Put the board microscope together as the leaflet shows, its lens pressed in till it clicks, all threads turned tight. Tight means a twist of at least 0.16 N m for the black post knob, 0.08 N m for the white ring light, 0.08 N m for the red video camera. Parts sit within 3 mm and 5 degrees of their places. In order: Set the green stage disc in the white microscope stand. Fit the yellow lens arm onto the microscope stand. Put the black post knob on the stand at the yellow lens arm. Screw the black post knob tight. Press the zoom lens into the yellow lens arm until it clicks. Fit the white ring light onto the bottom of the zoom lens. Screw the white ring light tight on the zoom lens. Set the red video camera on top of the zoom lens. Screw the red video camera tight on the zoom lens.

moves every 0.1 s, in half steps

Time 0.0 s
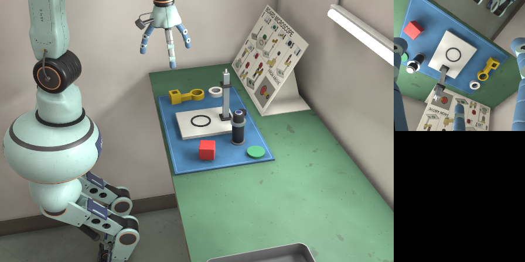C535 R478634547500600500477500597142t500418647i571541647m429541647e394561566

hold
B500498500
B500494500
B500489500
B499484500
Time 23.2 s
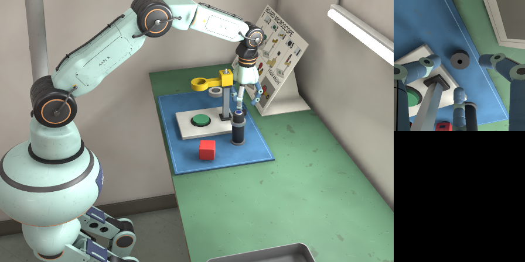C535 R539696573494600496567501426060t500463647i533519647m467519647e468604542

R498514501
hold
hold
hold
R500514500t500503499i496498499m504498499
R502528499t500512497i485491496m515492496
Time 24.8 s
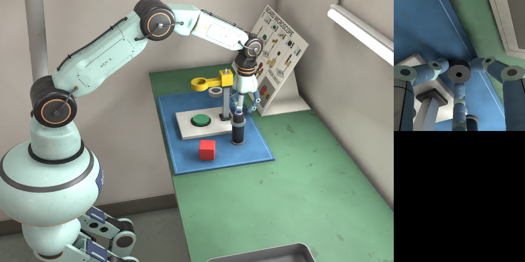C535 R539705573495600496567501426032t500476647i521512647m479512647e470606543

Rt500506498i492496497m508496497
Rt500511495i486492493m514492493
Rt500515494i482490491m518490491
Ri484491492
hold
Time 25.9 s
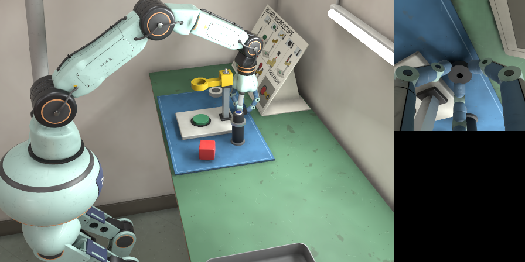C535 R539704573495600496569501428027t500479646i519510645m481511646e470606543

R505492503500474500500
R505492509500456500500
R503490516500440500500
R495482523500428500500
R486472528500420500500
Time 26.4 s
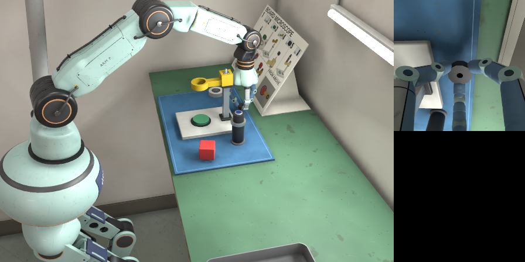C535 R539700577497600494596501473027t500479646i519510645m481511646e469606545

R479462527502418499500
R475454527502418499500
R471450522500418500500i483492493
R469448520500418500500
R472446517500418500500
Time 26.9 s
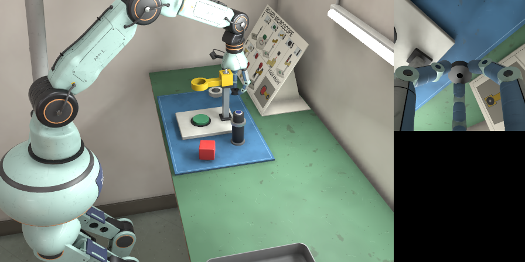C535 R532688583502600494591500542027t500479646i518511646m481511646e460596546

R473444515501416502500
R474446510501418502500
R473442508500418500500
R474442504500418500500
R475442500501416502500
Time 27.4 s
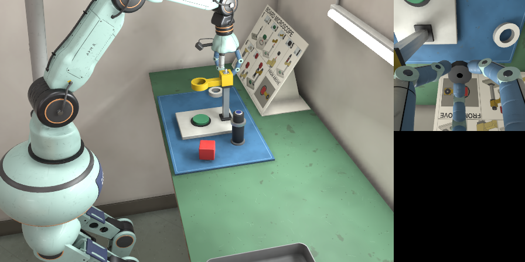C535 R524671586506600498526500596027t500479646i518511646m481511646e451585543

R479442494501416502500
R482442491501418502500
R484442484501418502500
R487444479500418500500
R493448471500416500500
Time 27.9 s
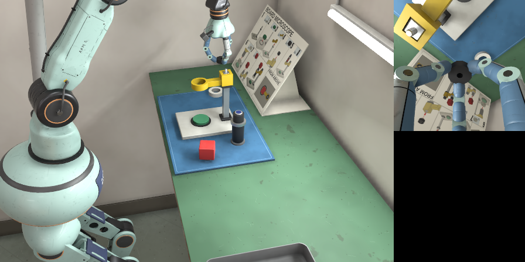C535 R520655582505600503450500587027t500479646i518511646m481511646e444578537

R499452463500418500500
R505458455500418500500
R509466449498418501500
R516478445498422501500
R518492450500430500500
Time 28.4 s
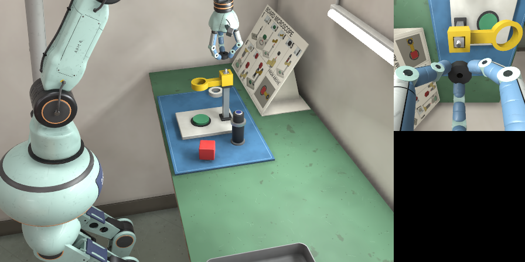C535 R522646568501600504404500529027t500479646i518511646m481511646e442575531

R513506462500448500500i483492491m517491491
R509516476498464501500
R507518487498478501500
R503514495500490500500
hold
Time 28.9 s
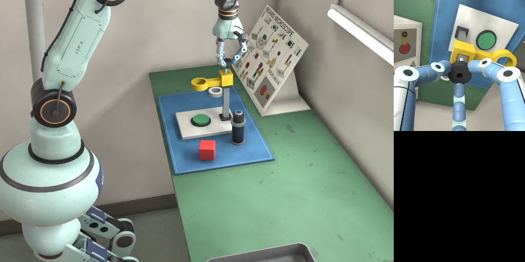C535 R524650564500600504400500504027t500479646i518511646m481511646e444576530

hold
hold
hold
R500504500499500498500t500511495i484491491m517492492
R497508499499500496500
R497510499498500494500
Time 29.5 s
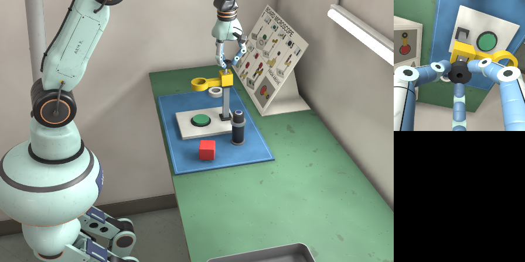C535 R523651563502600504400502504027t500479646i518510646m481511646e443575529

R497508499498500494500t500511496i484492492
R497508499t500509497i487494494m514493494
R500510500t500507498i489495495m511495496
R502510499
R500510500
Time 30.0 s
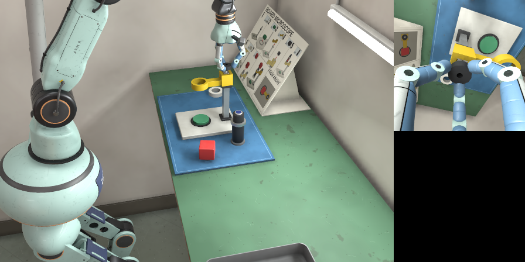C535 R523653563504600503400504504027t500479646i518511646m481511646e442575529

R500510500i489495495m512494495
R500508500
R500504500
Rt500508497i487494494m513493494
Rt500509496i487493493m514493493
Rt500510495i485492492m516492492
R500502500500504500500t500511495i484492492m516491492
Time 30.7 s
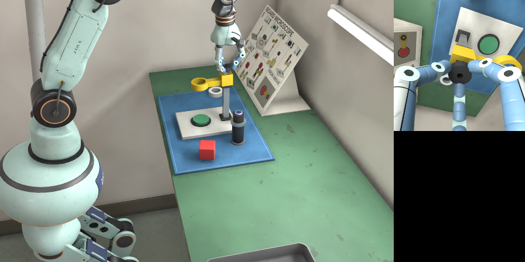C535 R523655563504600503400504504027t500479646i518511646m481511646e442575529

R500502500500514500500
R500502500500528500500
R500502500500550500500
R500502500499570503500
R500502500499590503500
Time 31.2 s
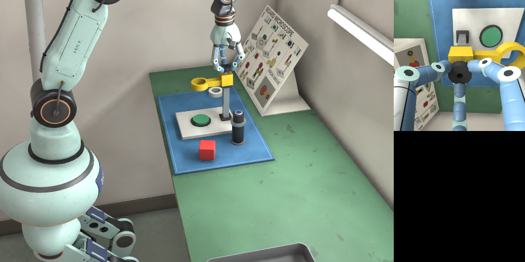C535 R523655563504600502408503540027t500479646i519511646m481512646e442575530

R500502500500604500500
R498502501500608500500
R498502501501610502500
R500502500501608502500
R498502501501608502500
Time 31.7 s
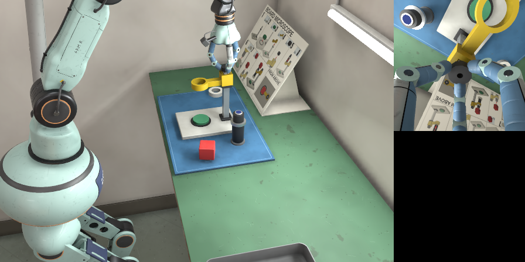C535 R523655563504600498475503597027t500479646i519510646m481512646e443575530

R498502501501610502500t500510496i483494492
R500502500501608502500
R499502503501608502500
R499502503501610502500
R501502502501610502500
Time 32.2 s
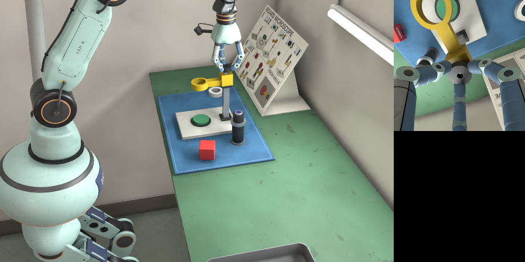C535 R523655563500600497578502563027t500480646i518511646m481512646e445577531

R501502502501606502500
R501502502501608502500
R501502502501608502500
R501502502501608502500
R501502502501610502500
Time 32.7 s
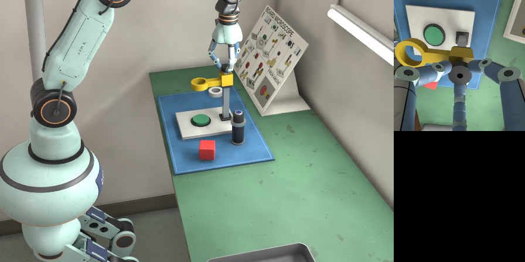C535 R523655564496600499594503466027t500479646i518511646m481512646e446578531

R501502502501610502500
R501502502500608500500
R500502500500608500500
R500502500501608502500
R502502499501608502500
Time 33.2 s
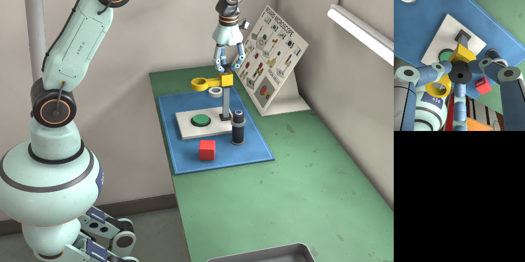C535 R523655564497600503519504402027t500480646i519511646m481512646e446577530

R502502499500608500500
R500502500500610500500
R500502500500604500500
R500502500500582500500
R500502500500554500500
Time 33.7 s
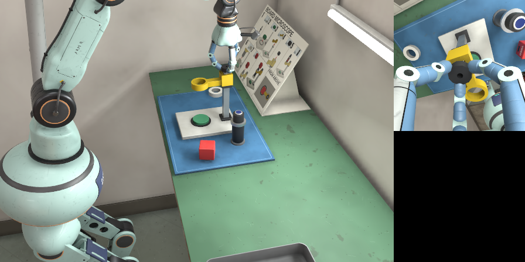C535 R523655564501600505431504427027t500479646i519511646m481512646e444576529

R500502500500528500500
hold
hold
Rt500507497i487496494m512492494
R500502500500492500500t500503499i495499498m504497498
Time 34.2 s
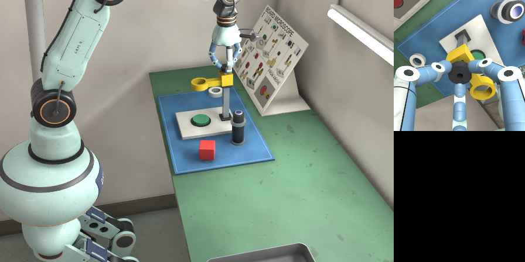C535 R523655563501600505423504437027t500479646i519511646m481512646e443576529

R500502500500468500500t500499500i501500500m499501500
R501502502497440499500t500497500i503501500m498502500
R498502501496412499500t500495500i504502500m496503500
R498502501495392497500t500494500i506503500m495503500
R500500500497386497500i504502500
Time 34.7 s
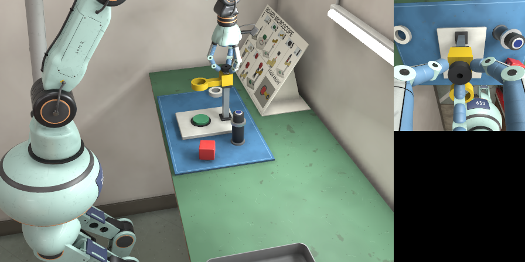C535 R523655564500600503465503406035t500475646i522513646m478513646e444576530

R500500500497384497500i502501501m498501501
R500500500499384498500
R500500500499384498500
R499500498499386498500
R499500498500386500500
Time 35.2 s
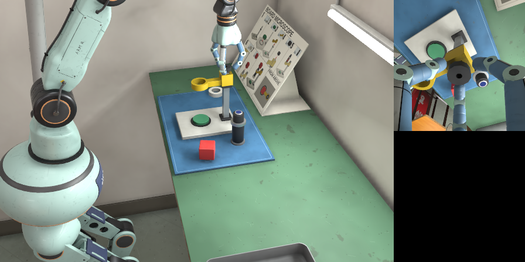C535 R523655563500600501576500435042t500471646i525514647m475515647e444576530

R500500500500384500500
R501500502499386498500
R500500500501386497500
R500500500500384500500
R500500500500384500500
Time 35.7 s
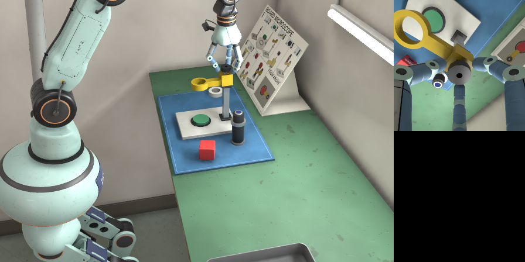C535 R523655563500600501593500538042t500471646i525514647m475515647e444576530

R500500500499384498500
R500500500499384498500
R500500500500384500500
R500500500500386500500
R500500500501384497500
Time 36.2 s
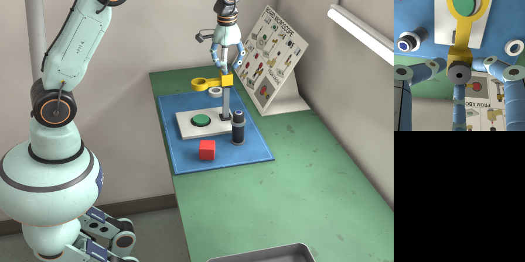C535 R523655563500600501508499600042t500471646i525514647m475515647e444576530

R500500500501384497500
R500500500499386498500
R500500500499386498500
R500500500499384498500
R500500500499384498500
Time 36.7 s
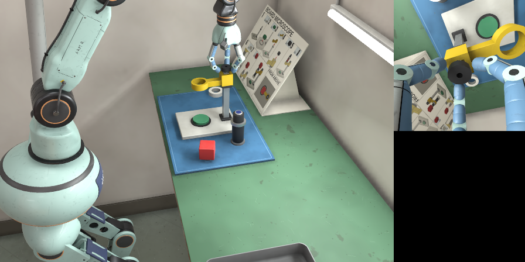C535 R523655563500600501414500552042t500471646i525514647m475515647e444576530

R500500500500390500500
R500500500500414500500
R500500500499444498500
R500500500499472498500
hold
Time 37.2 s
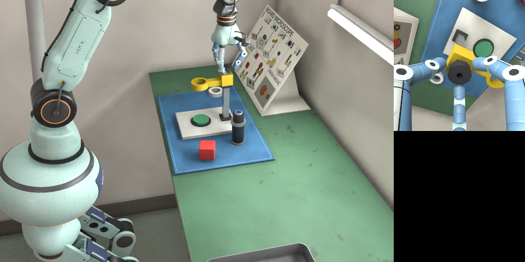C535 R523655563501600501401501485042t500471646i525514647m475515647e444576530

hold
R500500500501502502500t500505501i495497500m505497500
R498500501501506502500t500510501
R500500500500514500500t500504500i495497500m505497500
R500500500500522500500t500503500i495497500m505497500
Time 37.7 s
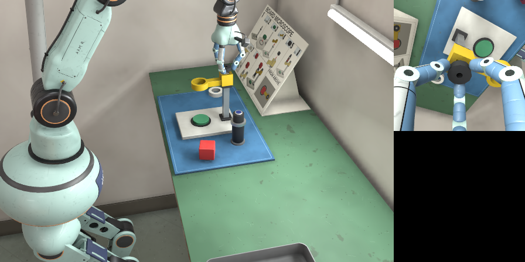C535 R523655563500600501400500490031t500477647i521512647m479512647e444576530

R500500500500546500500t500504499i497498499m503498499
R500500500500570500500t500508497i493496497m506496497
R500500500500592500500t500511495i489495494m510493494
R498500501501606502500t500510496i488496495
R498500501501612502500t500511496i487496494m510492494
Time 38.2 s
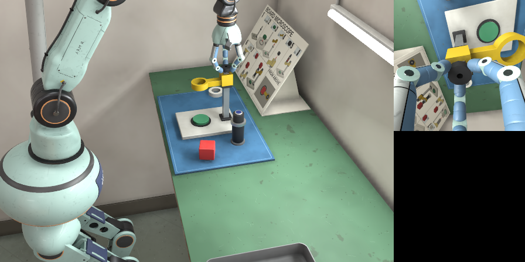C535 R523655563500600501418500557027t500479647i520510646m482512646e444576530

R498500501499614503500t500512495i486495494m511492494
R499500503499614503500t500513495i484494493m513491493
R501500502501614502500i485494493
R501498502500614500500
R501498502500614500500
